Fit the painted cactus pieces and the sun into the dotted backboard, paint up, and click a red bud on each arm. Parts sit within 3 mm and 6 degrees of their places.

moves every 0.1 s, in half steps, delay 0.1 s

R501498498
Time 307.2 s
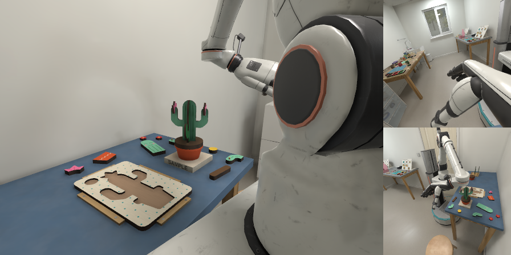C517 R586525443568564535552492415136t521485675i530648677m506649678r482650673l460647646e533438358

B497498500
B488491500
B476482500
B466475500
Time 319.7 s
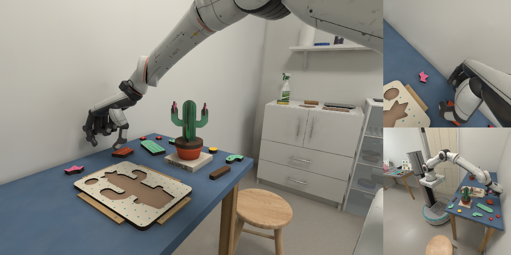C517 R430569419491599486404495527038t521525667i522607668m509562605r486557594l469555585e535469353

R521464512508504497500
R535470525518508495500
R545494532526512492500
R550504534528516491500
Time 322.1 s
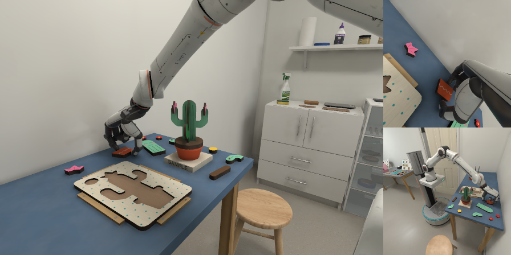C517 R443579432503598518410495542037t521526666i522607668m509562605r486557594l469555585e535463348

hold
R498508499t501504491i501496491
R497512501
Rt501504491i501496491
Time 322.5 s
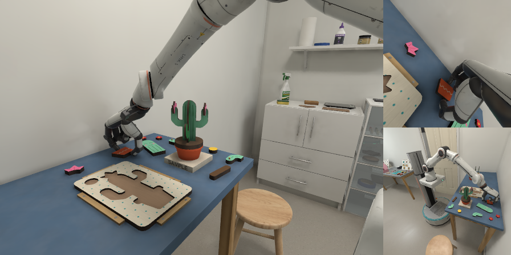C517 R443581432504598518409496542032t522530659i523603660m509562605r486557594l469555585e534464349

Rt501504496i501496496
Ri501495498
Rt501503499
Rt500498502i500499500
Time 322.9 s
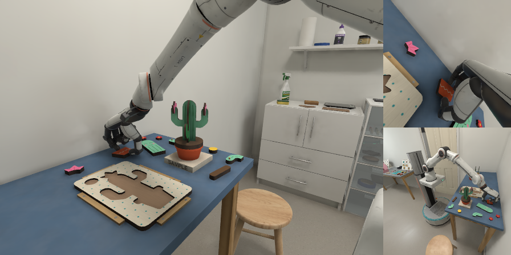C517 R442581433503598518410495542026t523533655i524599657m509562605r486557594l469555585e534464349

Rt500502502i500497499m500500498r500500498l501500499
Rt500506500i501494497m500499495r500500496l501501496
Rt500509498i501492497r500500496
R500496500m500500495r500500496l501501496
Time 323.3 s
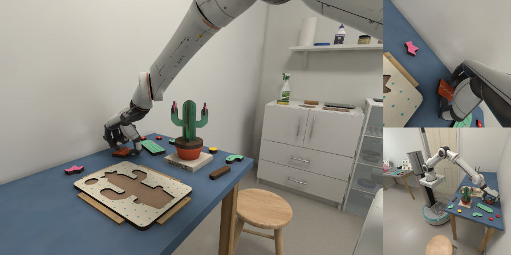C517 R442581433503598518410495542025t523533657i524597656m509561601r486557590l470556581e534464349

R501478498t501509496i501492498m500500495r500500496l501501497
R504456495m500500496r500500496l501501497
R509426489500502500500m500500496r500501496l500501497
R516412474m500500496r500501496l500501497
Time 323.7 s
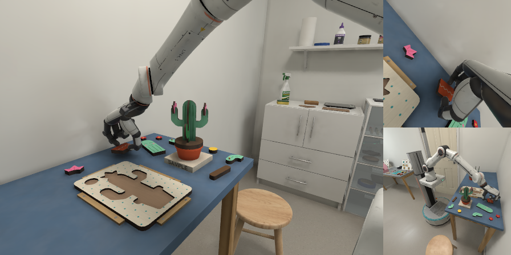C517 R443572431503598518410495543024t523534655i524598657m509561596r486557586l470558577e537458346

R530420454500502500500t500507498m501500496r500501496l500501497
R544440432499504497500m501501496r500501496l500501497
R553462419499506497500
R554478411498506499500m500502498r499502498l500501498
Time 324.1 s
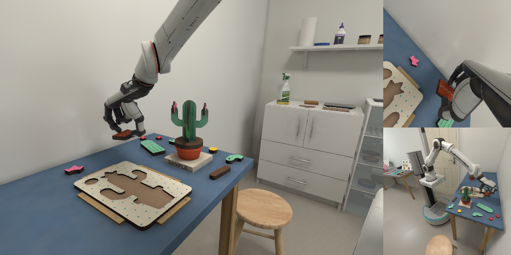C517 R451558418503598519411494546025t523534655i524598657m510562590r486558581l469559573e545442335

R554492411496506498500
R555496413497506497500
R547500427497504497500r500502499
R538500442497504497500
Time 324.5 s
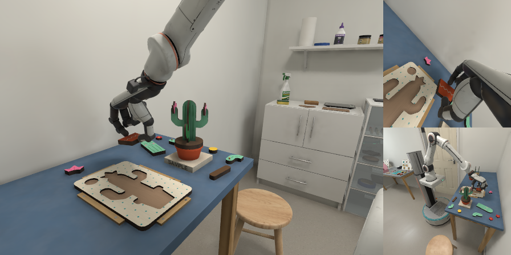C517 R462557400503598519413493549025t523534655i524598657m510564589r486560580l469560572e554432324

R530502450497504497500
R526502453
R527502455499504497500
R526504459
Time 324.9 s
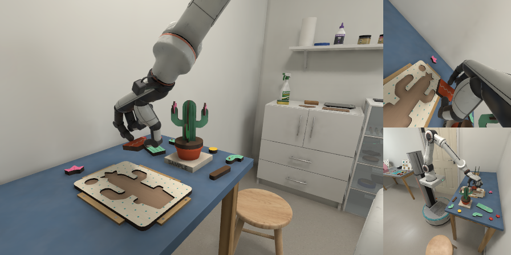C517 R468557391505598518414495551025t523534655i524598657m510564589r486561579l469560572e558428318

R524506458500504500500
R525508456500504500500
R527510455500504500500
R530514454
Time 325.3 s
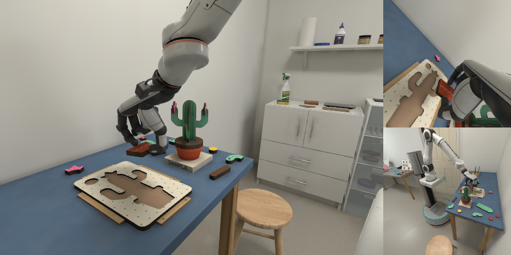C517 R473558382505598518416495553025t523534655i524598657m510564589r486561579l469560572e562425313

R532520453500504500500
R533526451
R532528451498504499500
R536542446498504499500
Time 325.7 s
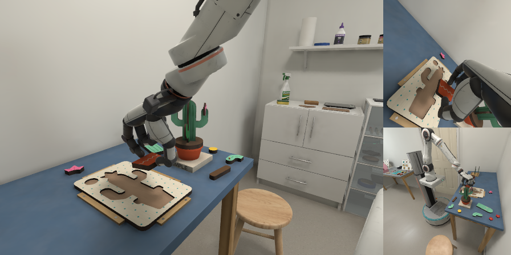C517 R479563371505598518417495556025t523534655i524598657m510564589r486561579l469560572e565423309

R537552444498504499500
R529552456
R519544473
R509526489
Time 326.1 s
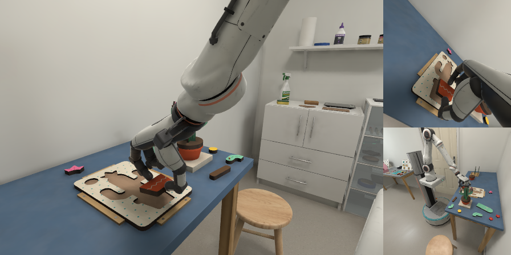C517 R485573362506598517418495557025t523534655i524598657m510564589r486561579l469560572e561425309

R503506497
hold
hold
hold
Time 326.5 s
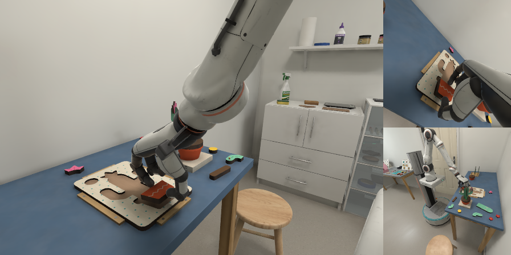C517 R485574361506598517418495557025t523534655i524598657m510564589r486561579l469560572e560425309

hold
R504500502
hold
R502500501
hold
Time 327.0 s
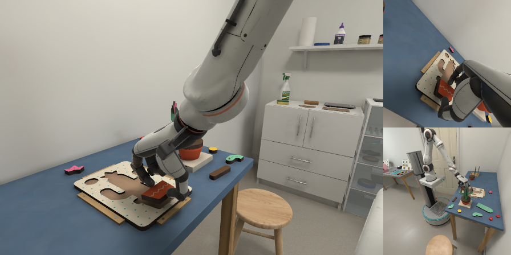C517 R485575362506598517418495557025t523534655i524598657m510564589r486561579l469560572e560425310

R502498501
hold
R503502503501500503500
R503508503501498507500
R502512501498496508500
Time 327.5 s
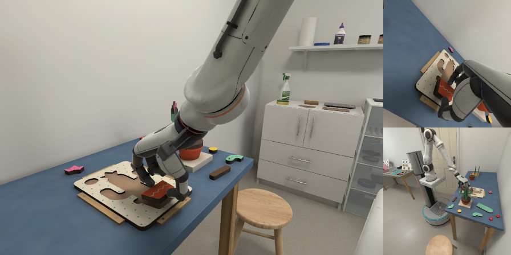C517 R485576362504598517418493557025t523534655i524598657m510564589r486561579l469560572e559425310

R501510498
R503506499
R503504499
R503504499
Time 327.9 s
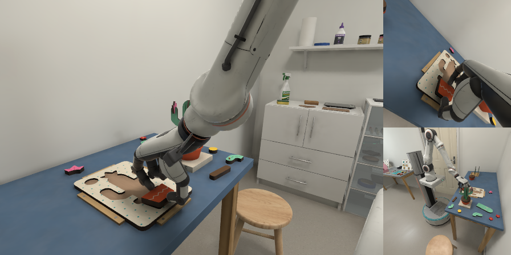C517 R485578362502599517417492556025t523534655i524598657m510564589r486561579l469560572e558426312

R502506501
R502504501
hold
hold
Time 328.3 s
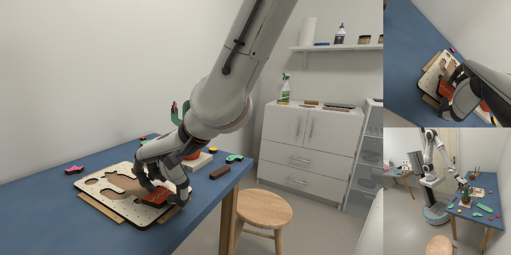C517 R485579362502599516417492556025t523534655i524598657m510564589r486561579l469560572e557427312

Rt500504499i501495499
Rt500501500i500499500
Rt500499500i500501500
Rt500498500i500502500
Rt500497500i500502500
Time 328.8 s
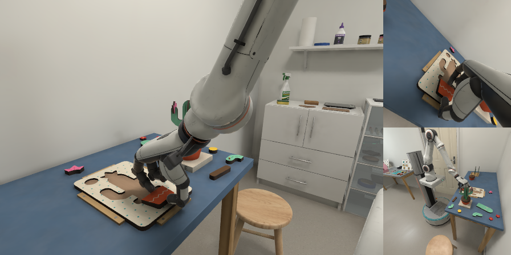C517 R485579362502599517417492556026t523534655i524599657m510564589r486561579l469560572e557427312

Ri500502500m500499505r500498503l501498503
Rt500499499m500498510r500499505l500498505
Ri500501499m499498510r500495507l501497508
Rm499500508r500498508
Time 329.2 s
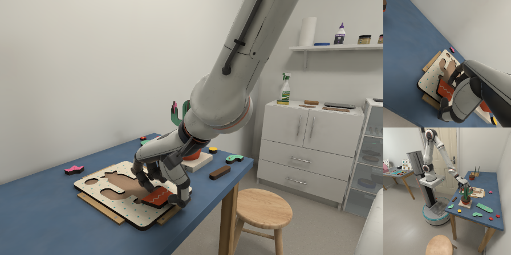C517 R485579362502599517417492556029t523531655i524601657m510562597r486559584l469558576e557427312

Rm500500506r500500505l500501504
R502494501r500501505l500500502
R503484499m500500502l501499503
R503476499r500500503l501498503
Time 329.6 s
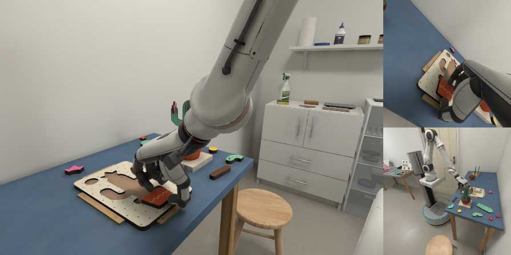C517 R485578362502599517417492556029t523531655i524601656m509561604r486558591l469557582e558426312

R502470501m500500501r500500502
R506472505
R514476509
R514484509
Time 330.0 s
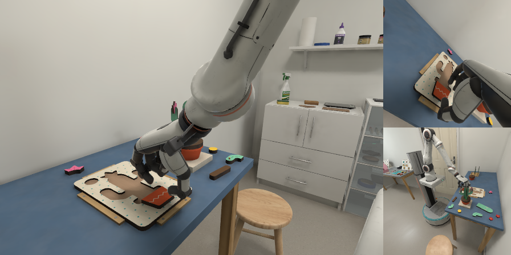C517 R486572363502599517417492556029t523531655i524601656m509561605r486557594l470555585e564424309

R506492505
hold
R502498501
hold
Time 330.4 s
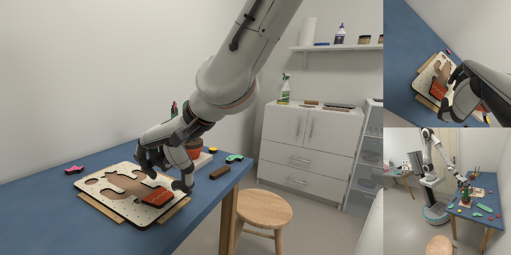C517 R487571364502599517417492556029t523531655i524601656m509561605r486557594l470555585e565423309

R502484501t501508500i500495500
R502458501
R502442501i501495500
R503444499t500503500i500495500
